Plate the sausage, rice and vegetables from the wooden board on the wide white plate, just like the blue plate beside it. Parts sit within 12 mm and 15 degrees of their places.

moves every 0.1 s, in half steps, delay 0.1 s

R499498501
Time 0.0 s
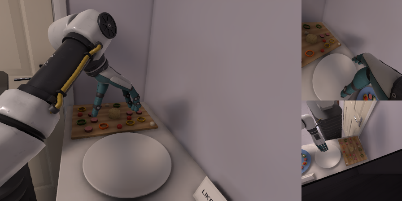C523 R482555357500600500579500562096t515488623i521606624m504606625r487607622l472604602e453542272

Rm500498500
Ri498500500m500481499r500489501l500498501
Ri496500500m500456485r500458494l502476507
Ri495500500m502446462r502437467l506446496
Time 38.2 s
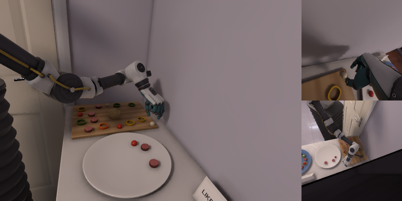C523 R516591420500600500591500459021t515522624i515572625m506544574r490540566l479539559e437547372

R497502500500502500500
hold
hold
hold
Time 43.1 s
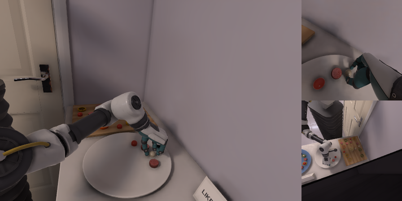C523 R516602368500600500598500517015t515525624i516568625m507544569r490541561l478540555e443554298

R498498504m500500502r500500502
Rm500500502r500500502l501500502
R498498504
Rl500500501
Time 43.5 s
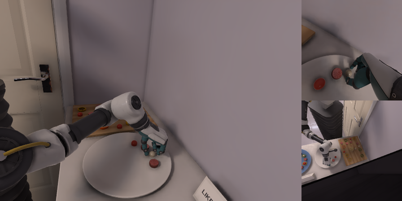C523 R516602369500600500598500517017t515524624i516569625m507543573r490540565l479539559e443554299

hold
hold
R499488501
R497474503
R495448515
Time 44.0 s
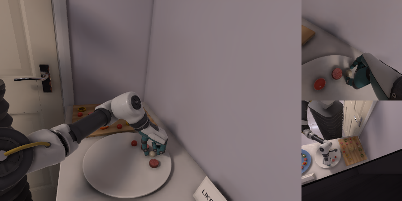C523 R516601369500600500598500517017t515524624i516569625m507543574r490540566l479539559e443554299

R491432532t500494500i500506500
R484432566500498500500t500488500i500512500
R476450591i499510500
R471472612500498500500
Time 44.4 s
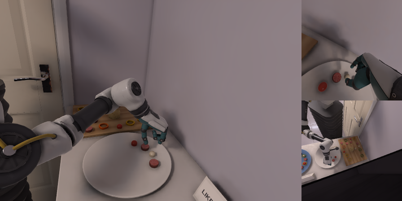C523 R515591374500600500598500518025t515519624i516575626m507543574r490540566l479539559e446554303

R472486616500498500500
R471496617500496500500i500501500
R471496617
R471498614
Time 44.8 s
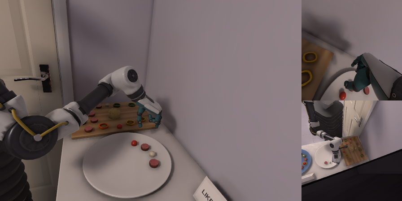C523 R510587396500600500598500519034t515512624i515581625m507543574r490540566l479539559e437563331

R471498612499498499500
R473502605
R475504595
R481510568501498499500
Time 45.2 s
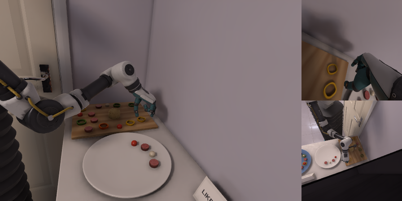C523 R505588417500600499598500521035t515512624i515581625m507543574r490540566l479539559e429561354

R486514545
R493512519
R497506508
R499502501
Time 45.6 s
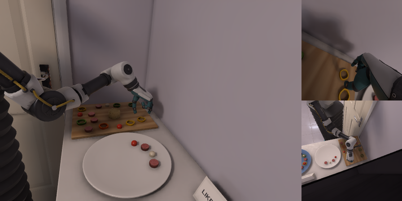C523 R502591428500600500598500522035t515512624i515581625m507543574r490540566l479539559e427558363

R497502500
hold
hold
hold
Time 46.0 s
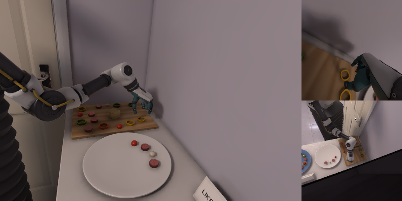C523 R502592428500600500598500522035t515512624i515581625m507543574r490540566l479539559e427559363

hold
hold
R496496498
R496496496
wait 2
R497496500
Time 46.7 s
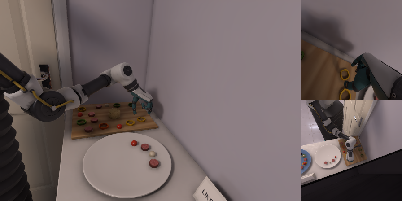C523 R502592428500600500598500522035t515512624i515581625m507543574r490540566l479539559e426559362

hold
R497504500
R497520500
R497532497t500503500i500497500
R499538499t500507500i500494500m500500498r500500498l500501498
R499530499t500505500i500495500m500500501r500499500l501500500
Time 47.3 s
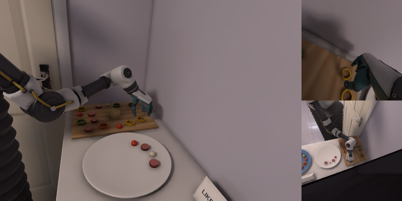C523 R502595428500600500598500522034t515513624i515580625m507543574r490540566l479539559e426559362

R497518500t500504500i500495500m500500501r500500501l500500501
Rt500504500i500495500r500500501
R496500498i500495500
Rt499500500i500499500
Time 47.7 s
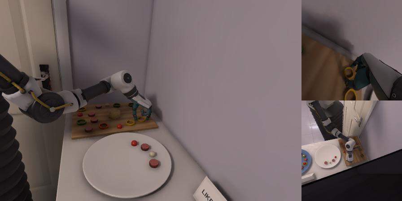C523 R502600428500600500598500522025t515519624i515574626m507543574r490540566l478539560e426560361

Rt500504499i501495499m500500499r500500499l501500499
Rm500500497r500500497l501500497
R497494500t501506499i501494499
R497486500m500500497r500500497l500500497
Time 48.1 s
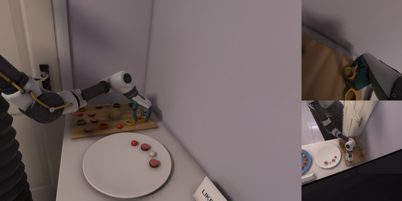C523 R502600428500600500598500522023t515519624i515572625m507543573r490540565l479539559e426560361

R496474496m500500497r500500497
R494452478500496500500i500495499m500500497l500501498
R493436456500494500500m500500497r500501498
R492440424500490500500l500501498
